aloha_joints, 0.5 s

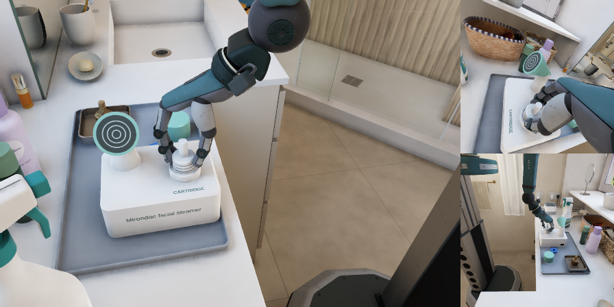R joints 6 74 112 -42 28, 521 -19 959, 8 28 -96, 88 -47 -6, 28, tips 16 25 124, 24 68 126, 7 68 125. Torso joints 976. Base. Camera 498 416 1344, -8 -75 -66, -100 7 4
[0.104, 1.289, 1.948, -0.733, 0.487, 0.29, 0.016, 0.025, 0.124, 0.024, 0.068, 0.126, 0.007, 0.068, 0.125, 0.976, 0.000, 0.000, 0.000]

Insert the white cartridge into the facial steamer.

[0.104, 1.292, 1.946, -0.733, 0.487, 0.38, 0.016, 0.020, 0.124, 0.024, 0.072, 0.126, 0.007, 0.073, 0.125, 0.976, 0.000, 0.000, 0.000]
